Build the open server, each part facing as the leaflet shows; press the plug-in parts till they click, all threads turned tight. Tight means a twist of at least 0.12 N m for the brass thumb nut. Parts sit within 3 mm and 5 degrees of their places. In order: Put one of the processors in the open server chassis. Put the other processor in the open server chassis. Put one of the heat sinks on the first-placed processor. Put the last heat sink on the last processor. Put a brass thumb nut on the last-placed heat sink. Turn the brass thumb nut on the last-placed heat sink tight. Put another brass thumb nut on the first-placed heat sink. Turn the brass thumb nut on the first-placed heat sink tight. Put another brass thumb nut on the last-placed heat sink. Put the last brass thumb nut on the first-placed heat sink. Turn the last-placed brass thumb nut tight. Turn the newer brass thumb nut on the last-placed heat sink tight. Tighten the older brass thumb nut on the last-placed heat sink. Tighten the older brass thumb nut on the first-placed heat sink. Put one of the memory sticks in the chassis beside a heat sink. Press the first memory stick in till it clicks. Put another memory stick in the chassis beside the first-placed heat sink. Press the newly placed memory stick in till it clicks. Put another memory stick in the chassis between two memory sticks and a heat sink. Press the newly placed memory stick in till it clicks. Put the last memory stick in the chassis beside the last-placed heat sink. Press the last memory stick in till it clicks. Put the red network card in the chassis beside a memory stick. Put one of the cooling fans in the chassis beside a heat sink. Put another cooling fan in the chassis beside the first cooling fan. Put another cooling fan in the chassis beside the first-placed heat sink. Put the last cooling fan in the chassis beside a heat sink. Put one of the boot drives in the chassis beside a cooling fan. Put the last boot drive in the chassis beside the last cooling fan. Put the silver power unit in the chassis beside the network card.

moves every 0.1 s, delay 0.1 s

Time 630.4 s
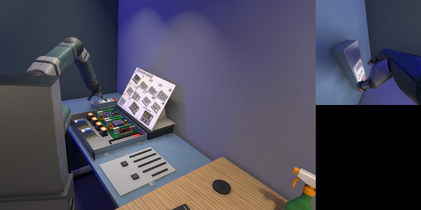C524 R413661622554574540440500580044t515507625i515587625m506544575e399552522

R500501500
hold
hold
hold
hold
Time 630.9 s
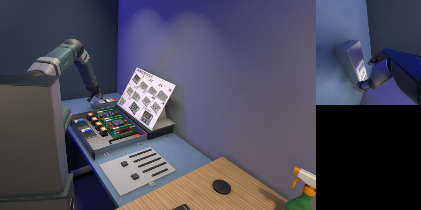C524 R413661622554574541440500580044t515507625i515587625m506544575e399553522

R500503498
R500506497
R500506498
R500505499
R500507500
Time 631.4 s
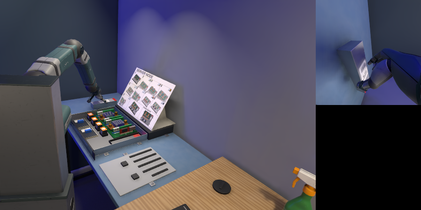C524 R413663621554574541440500580044t515507625i515587625m506544575e399554522

R500509500
R500507500
hold
hold
